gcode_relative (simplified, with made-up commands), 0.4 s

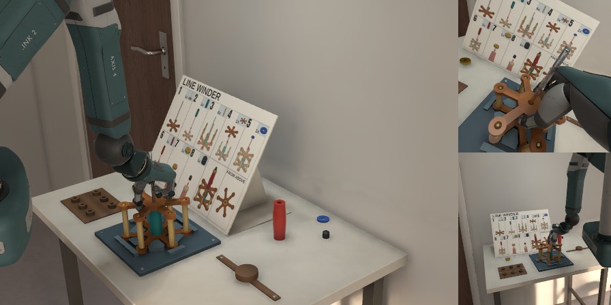R 411 314 863, -8 31 -95, 97 26 1, 38, tips 15 10 124, 15 83 125, 6 43 72. Camera 184 -971 1538, 28 87 -40, 95 -31 -3

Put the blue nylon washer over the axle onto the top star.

G91 G1 X1.5 Y-6.5 Z30.2 A0.0 B0.0 C-0.5 S37.8
